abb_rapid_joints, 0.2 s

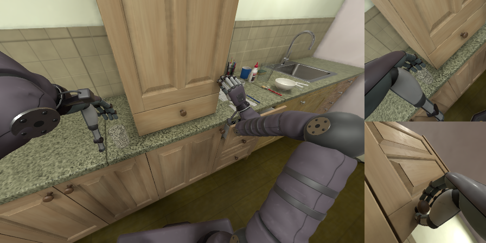R joints 25 21 7 114 -57 -93 -15, 675 -292 1128, 94 30 17, -28 40 87, 31, tips 15 17 140, 21 63 142, 4 64 142, -13 59 136, -27 62 121. L joints -44 -29 0 120 -37 69 47, 370 182 1138, 4 -14 -99, -100 -1 -4, 114, tips 15 24 137, 21 -109 141, 4 -109 140, -13 -110 136, -28 -111 118. Torso joints 369. Camera 55 -11 1423, 75 -9 -65, -12 -99 0
T_ROB_R: MoveAbsJ [24.6,20.6,7.2,114.1,-57.2,-92.9,-14.8], vmax, fine, tool0;
T_ROB_R: g_MoveTo 30.9;
T_ROB_R: Set_thumb [14.7,17.3,139.9];
T_ROB_R: Set_index [21.4,62.8,141.5];
T_ROB_R: Set_middle [3.9,63.5,141.8];
T_ROB_R: Set_ring [-12.5,59.1,136.2];
T_ROB_R: Set_little [-27.3,61.6,120.8];
T_ROB_L: MoveAbsJ [-43.9,-29.2,-0.2,120.3,-36.7,69.3,47.0], vmax, fine, tool0;
T_ROB_L: g_MoveTo 114.2;
T_ROB_L: Set_thumb [15.1,24.4,137.4];
T_ROB_L: Set_index [21.0,-109.2,140.6];
T_ROB_L: Set_middle [4.0,-109.3,140.5];
T_ROB_L: Set_ring [-12.5,-110.0,135.9];
T_ROB_L: Set_little [-28.1,-111.1,118.1];
Set_torso [369.2];

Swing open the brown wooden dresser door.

T_ROB_R: MoveAbsJ [24.6,20.8,7.2,114.0,-57.1,-92.8,-14.9], vmax, fine, tool0;
T_ROB_R: g_MoveTo 14.7;
T_ROB_R: Set_thumb [16.7,38.3,134.9];
T_ROB_R: Set_index [20.4,53.8,137.5];
T_ROB_R: Set_middle [3.9,59.5,138.8];
T_ROB_R: Set_little [-27.3,61.8,120.8];
